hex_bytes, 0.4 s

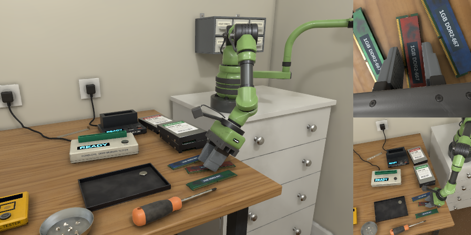R 80 311 626, -55 82 -16, -28 0 96, 29. Camera 332, 0 29 96, 100 1 0

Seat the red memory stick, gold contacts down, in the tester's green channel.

A1B80F564800800800C18
